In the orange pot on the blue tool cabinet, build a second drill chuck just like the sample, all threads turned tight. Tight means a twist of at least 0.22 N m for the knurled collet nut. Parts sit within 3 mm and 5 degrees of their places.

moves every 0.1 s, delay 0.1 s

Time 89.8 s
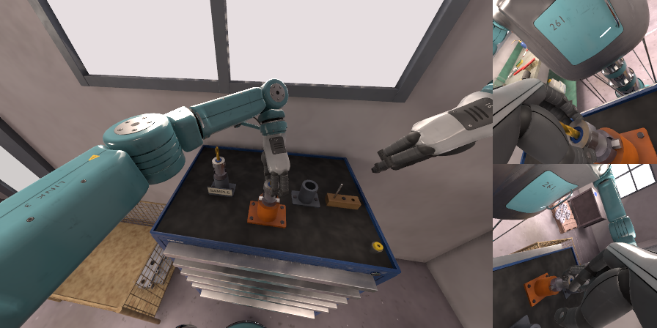C542 R567550310486594532403494476017t515525625i515569626m507543574e630549260 L517582326500600499482501598036t514480625i522430626m504429625e463538307

hold
L500500500501500501500
Lt502486497
hold
L500500500500498500500t501492499i499506499m500502500
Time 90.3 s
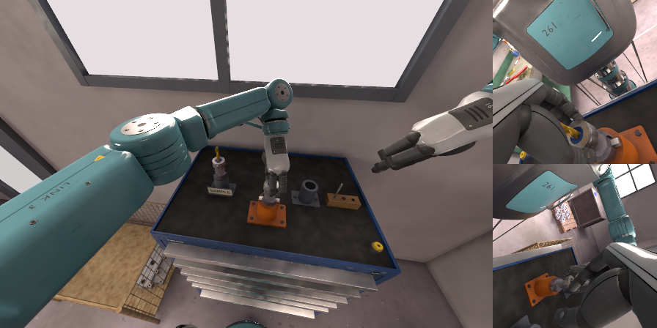C542 R567550310486594532403494476017t515525625i515569626m507543574e630549260 L517582327500600500484500599036t514480625i522430626m504429625e464538307

L500500500500495500500t500499500i500501500m500501500e494496502
L500500500500491500500t500501500i500499500m500499500e487496503
L500501500500483500500t500501500i500499500m500498500
L500501501500473500500t500502500i500498500m500498500
L500500500500461500500t500502500i500497500m500497500e452500507
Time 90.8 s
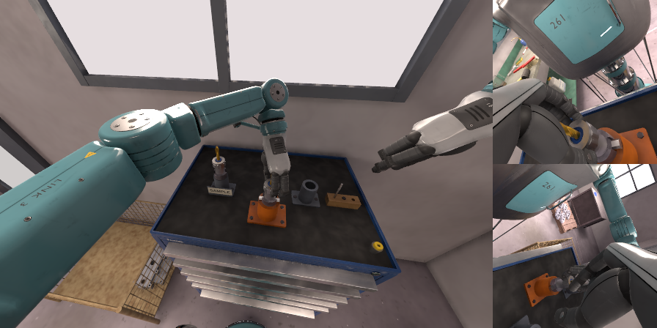C542 R567550310486594532403494476017t515525625i515569626m507543574e630549260 L517582326499600501464499593039t514482625i522428626m504428626e454538309

L500500500500452500500t500503500i500494500m500496500
L500500500500448499500t501501500e445492501
L500500500500448499500i499498500
L500499500500450499500
L501499499500453499500e475471493
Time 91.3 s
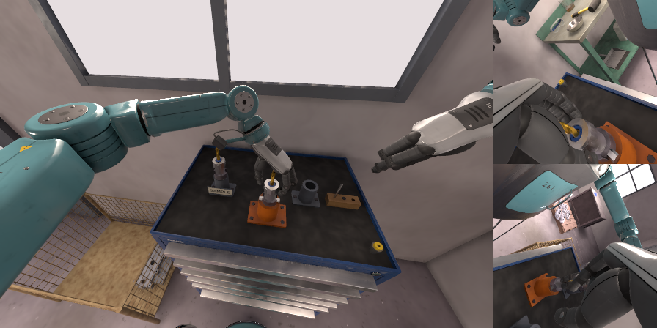C542 R567550310486594532403494476017t515525625i515569626m507543574e630549260 L517583327498600500405498530046t515484625i521422626m504423626e429532309

L501499499500457499500
L501500500500461499500
L501499501499462499500t500499500
L501500500499462499500e508478495
L501500500500463500500e509500502
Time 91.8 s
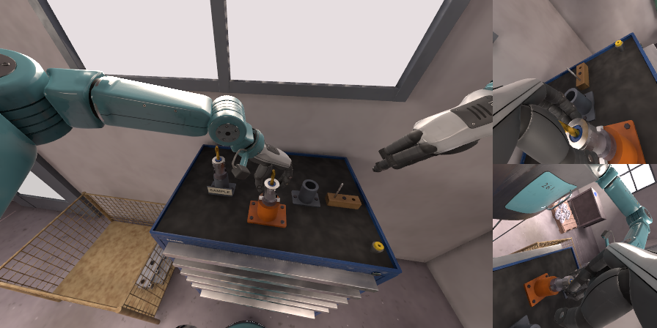C542 R567549310486594532403494476017t515525625i515569626m507543574e630548260 L518582326499600500410499456046t515484625i521423626m504423626e427515305

L501500501500459500500e514508505
L500500502500452500500
L501499501500449500500
L501499500501448500500
L500500501501447500500e547496497
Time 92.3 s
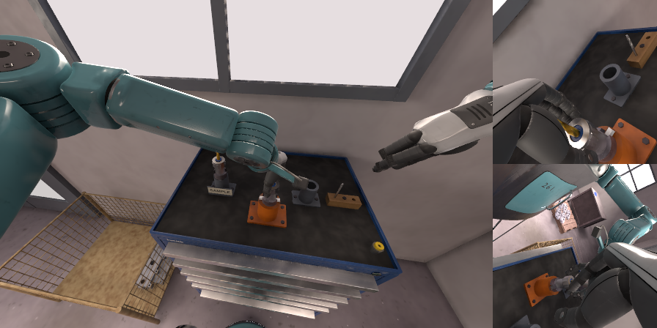C542 R567549310486594532403494476017t515525625i515569626m507543574e630549260 L518582327500600499472499404045t515483625i521423626m504423626e442515307

L500500501500447500500e545510499
L500500501500447500500e540528502
L500501500500447500500
L499501500500448501500
L499500499500448501500e537512490
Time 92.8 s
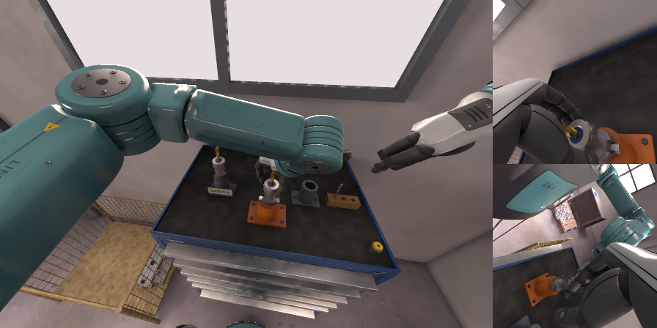C542 R567550310487594532403494476017t515525625i515569626m507543574e630549260 L518583327501600500565499424045t515483625i521423626m504423626e464525305

Re500499500 L499500499500451500500e532504488
Re500498500 L499500500500458500500e527496487
L500500501501471500500e520495489
L501500500501487500500
L500500500500497500500
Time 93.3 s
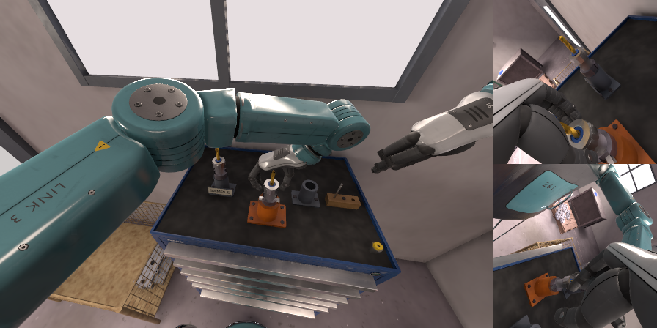C542 R567550310486594532403494476017t515525625i515569626m507543574e630548260 L518583327500600500599500487045t515483625i521423626m504423626e476525300

hold
hold
hold
Lt500496500i500505500m500504500
Lt500494500i500507500m500506500
Li500507500
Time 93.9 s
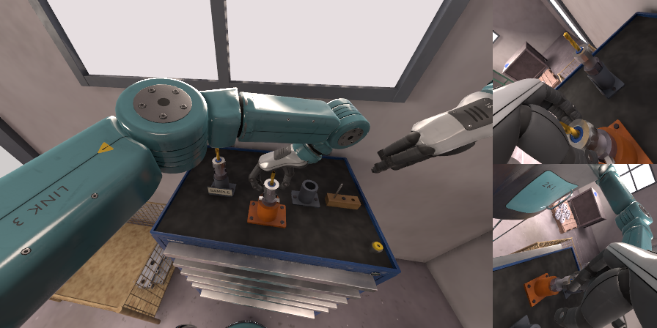C542 R567550310486594532403494476017t515525625i515569626m507543574e630548260 L518583327500600500599500488042t515482625i521425626m504425626e476525300

Lt500500499i500507499m500506499
Lt500497499i500504499m500501499
Lt501492498i500506498m500502499
Lt501485498i500508498m500502499
Lt501483497i500510498m500504499
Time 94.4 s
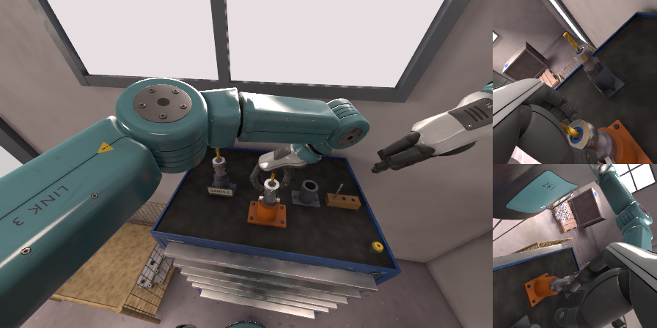C542 R567550310486594532403494476017t515525625i515569626m507543574e630548260 L517583327500600500599500488037t515481624i521429626m504429625e476525300

L500499500500502500500t501485497
L500500500500515500500t500490498i500508498m500503499e491500505
L500500500500530500500
L500500500500542500500e473497512
L501500500500548500500
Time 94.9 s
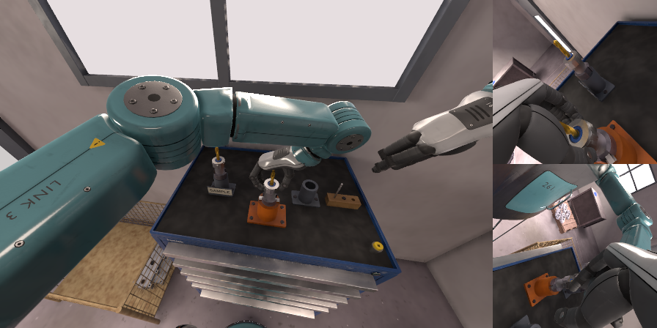C542 R567549310486594532403494476017t515525625i515569626m507543574e630548260 L518582327500600500591500458036t515480624i522429625m504429625e469524303

L501500500499551500500t500487498i499508499e464500513
L500500499499552500500t501486497i499509498m501503499
L500500499500552500500t501485497i499510498m501504499e456503511
L500500499500552500500
L500500499499551500500t500486497e452510506
